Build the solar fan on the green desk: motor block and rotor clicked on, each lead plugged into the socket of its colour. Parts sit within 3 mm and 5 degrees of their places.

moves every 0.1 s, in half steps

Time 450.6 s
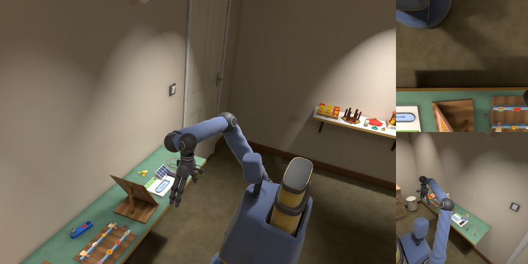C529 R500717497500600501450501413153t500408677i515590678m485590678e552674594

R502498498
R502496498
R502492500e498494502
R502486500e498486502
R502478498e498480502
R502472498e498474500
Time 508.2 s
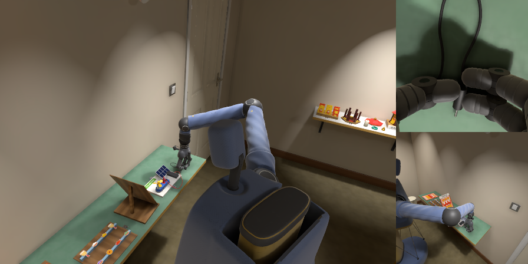C529 R493791640500600500550500587001t500487658i515509660m485511660e591661619

Rt500508496i500493497m500492497
R500486498t500506497i500495497m500494497
R500464498500502500500t500504498i500496498m500496498
R498444498500524500500t500503499i500497499m500497499
R499434496500556500500
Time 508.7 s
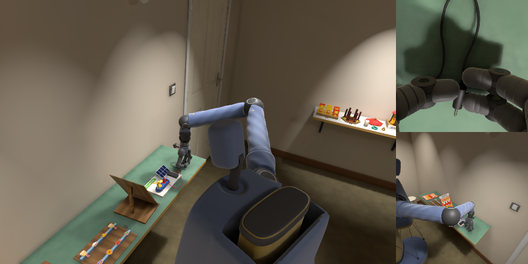C529 R493785640500600500555500584002t500486659i515510660m485511660e593659618

R499436494500584500500
R499438494500596500500m500496498e509494498
R498444491498600500500i500497498e507492497
R495450487498598500500e502494498
R494456482500596500500
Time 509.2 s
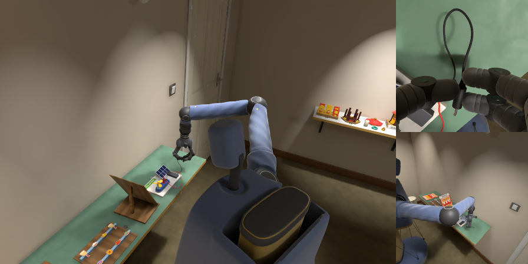C529 R493771638499600500599501516003t500486659i515509661m485511661e596656617

R493460478500596498500
R492466473498598498500
R490472471498596500500e496502501
R490476471500594500500e498498500
R491478469500592500500
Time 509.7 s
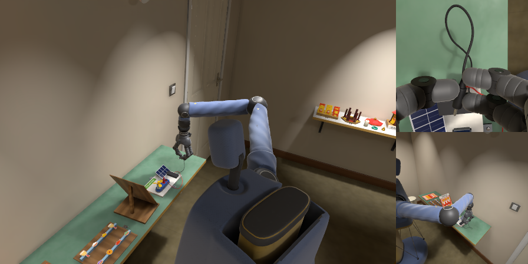C529 R491763632500600500576501435003t500485659i515509660m485511661e597656617

R489482467500590500500
R489486467498590500500e490496500
R489490467498588500500e487478495
R487490466499588494500e468472495
R485494466495588485500e435450489
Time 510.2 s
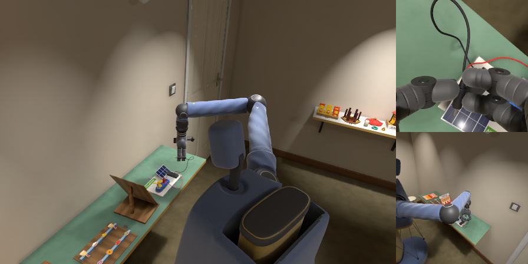C529 R488760624501600500506500400003t500485659i515509660m485511661e593652616

R483496467489590475500e405440485
R482498469483588465500e385446482
R486500470474586461500e377448474
R488500473463586463500e384464476
R489498475456584467500e413492486
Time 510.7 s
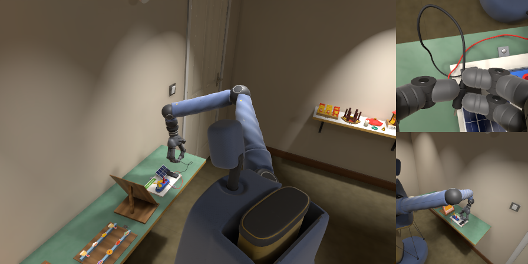C529 R485760616521594473433494426002t500485659i515509660m485511661e566638611

R491500477451580472500e451532507
R493502478449576480500e498566526
R494504480451568489500
R496506481454560496500
R498504481459554501500
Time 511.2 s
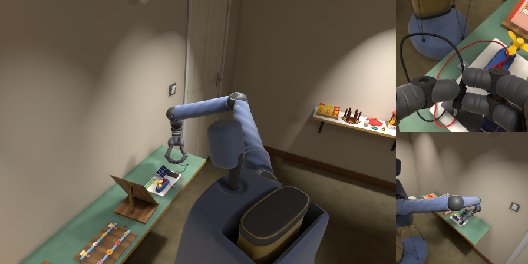C529 R482760611506572431403490480002t500485659i515509660m485511661e570654617

R500504482464548504500
R500502484468544507500
R498504483469542509500e637622509
R499504485473544510500e649610493
R498504483474544515500e654608480
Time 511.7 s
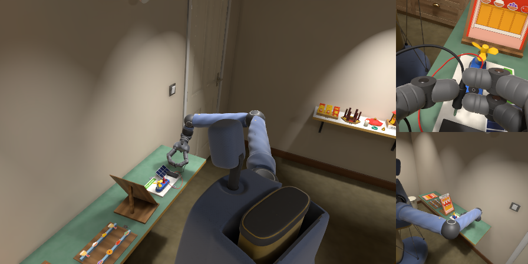C529 R480762605471547417404488527003t500485659i515509660m485511661e603682621

R498504481476548517500e660604465
R496504481476548517500e646592455
R494502480477548519500e632576450
R490506479481548520500e613560452
R490506479483550521500e596552456
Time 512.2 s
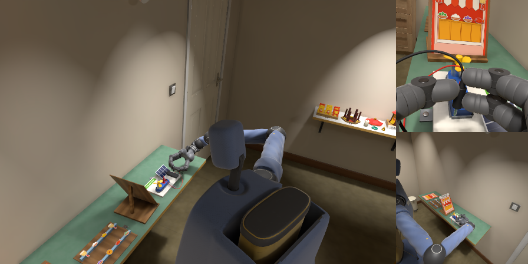C529 R477764601436525428424486563003t500485659i515509660m485511661e635702612

R488504479485548521500
R484508478487552522500
R477512474489558522500
R475514476492550519500
R473514482495532511500
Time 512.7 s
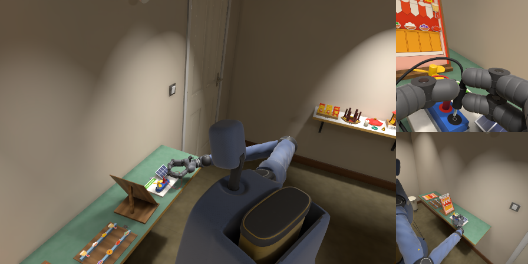C529 R471767595409506460459485590002t500485659i515509660m485511661e650712604

R477510491499516506500
hold
R498498498
hold
hold
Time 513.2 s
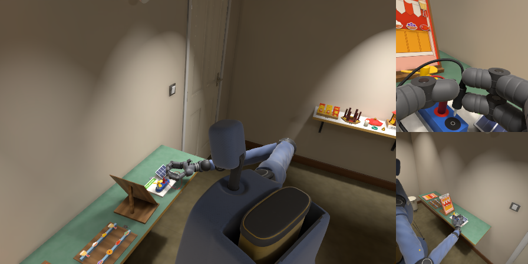C529 R468768595406503466466485593002t500485659i515509660m485511661e649715604

R498504498
R499512496502500502500
R501516496
R500514498502500502500
R497510497
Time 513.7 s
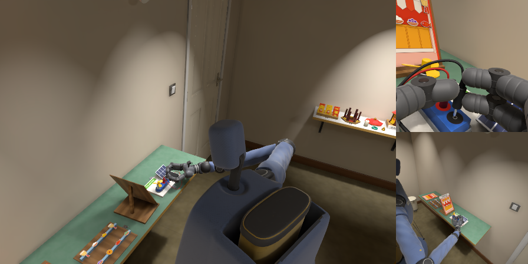C529 R468772595406502466466484593002t500485659i515509660m485511661e648717604

R493508496
R491506496
R491506496
R495508495
R501510496
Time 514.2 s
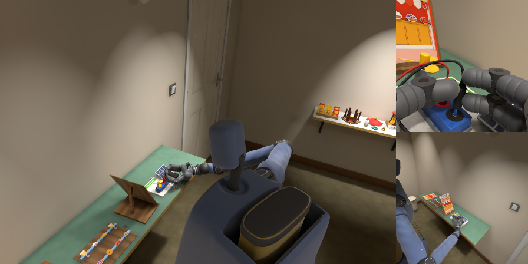C529 R466774594406501466466484593002t500485659i515509660m485511661e646718605

hold
R500502498
hold
hold
R500504498
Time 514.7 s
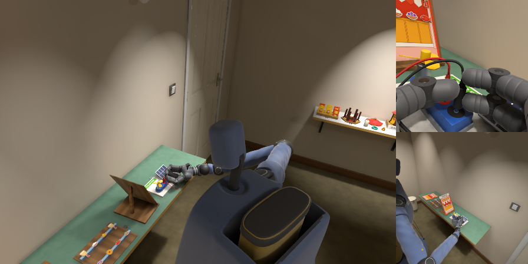C529 R467775594406502466466484593002t500486659i515509660m485511661e646719605

R501508496
hold
R500504498
hold
hold
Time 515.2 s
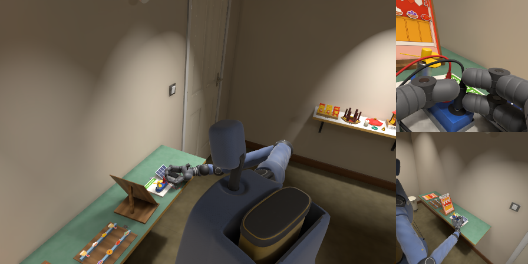C529 R467776594406501466466484593002t500486659i515509660m485511661e645719605

hold
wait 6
R500506498
R500508498
Re495498503
hold
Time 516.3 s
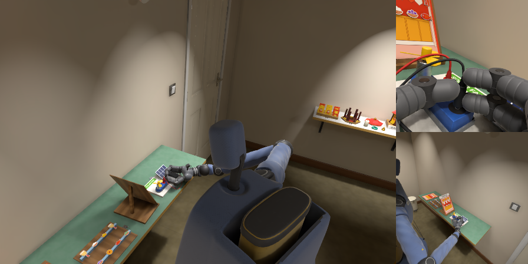C529 R467776594406501466466484593003t500486659i515510660m485511661e645719605

hold
hold
Rt500505498i500495498m500495498
hold
Rt500506496m500495497
Ri500494497m500494497
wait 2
Rt500508496i500493497m500493497
hold
Rt500508495i500492496m500492496
hold
Rt500510494i500491495m500491495
R501510496
R501516496
R503522497
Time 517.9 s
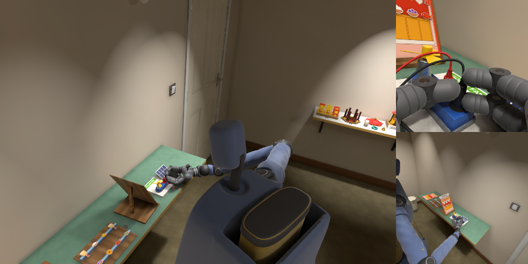C529 R467777594406501466466484593002t500486659i515510660m485511661e645719605

R501524496t500511493i500490495m500490495
R501524494
R501528494t500512492i500488494m500489494
hold
R501524494
Rt500514491i500486493m500488493
hold
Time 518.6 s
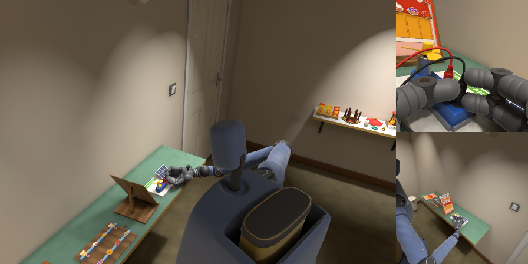C529 R467778594406501466467483593003t500486659i515511660m485511661e644720605

R501522494
R499516494t500507494i500493496m500494495
R499510496t500495499i500506499m500507498
R499502496t500486500i500515500m500515499
R500496498t500484502i500517501m500517501
R502494500t500489501m500517502
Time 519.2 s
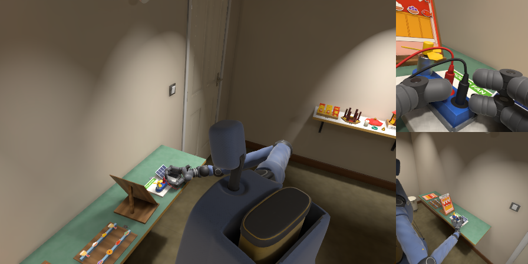C529 R467779594406502466466484593025t500475659i515523660m485522659e645720605

R506492499i500505500
R522494503t500499499m500502500
R537494510i500499500m500498500
R556488517t500500499
R567478521m500498500
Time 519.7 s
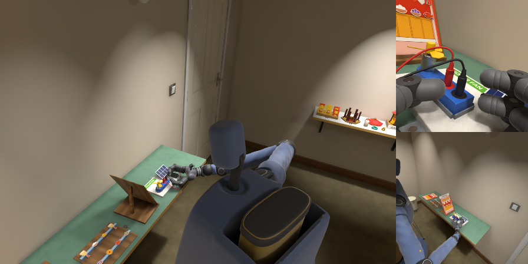C529 R474777597406502466466484593035t500471658i515528660m485528660e651717602

R571464522
R563454519
R552448516
R542450514
R531460509
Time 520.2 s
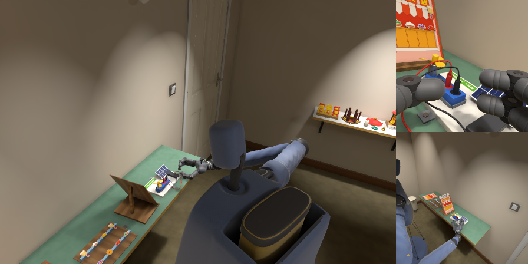C529 R489767602406502466467484593034t500471658i515527660m485528660e665708595

R520472504
R510484502
hold
hold
hold
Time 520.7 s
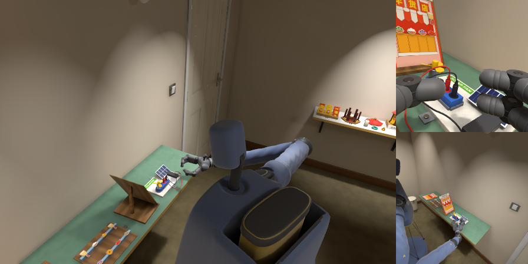C529 R492763603406502466466484593034t500471658i515527660m485528660e667706593

hold
hold
hold
hold
hold
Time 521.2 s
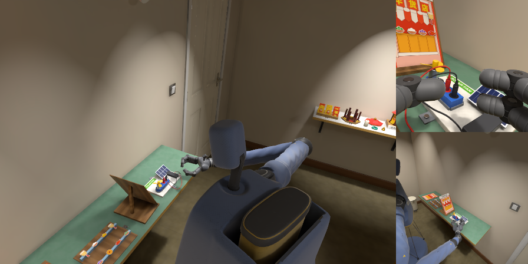C529 R492763603406501466466484593034t500471658i515527660m485528660e667706593

done
